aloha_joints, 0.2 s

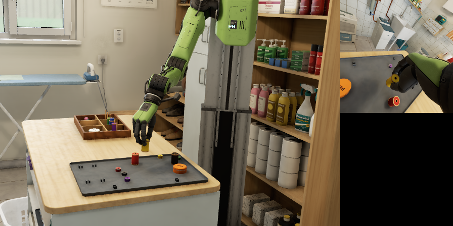R joints 30 16 61 -55 21, 642 -342 115, 2 -2 -100, 91 -42 3, 19, tips 15 28 124, 24 63 126, 6 60 125, -10 40 59. Torso joints 927. Base. Camera 2068 -177 574, -97 -5 -24, -7 100 5
[0.518, 0.277, 1.057, -0.958, 0.374, 0.20, 0.015, 0.028, 0.124, 0.024, 0.063, 0.126, 0.006, 0.060, 0.125, -0.010, 0.040, 0.059, 0.927, 0.000, 0.000, 0.000]

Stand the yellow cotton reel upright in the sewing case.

[0.517, 0.279, 1.084, -0.985, 0.379, 0.04, 0.016, 0.040, 0.122, 0.023, 0.054, 0.124, 0.006, 0.057, 0.124, -0.010, 0.041, 0.057, 0.927, 0.000, 0.000, 0.000]
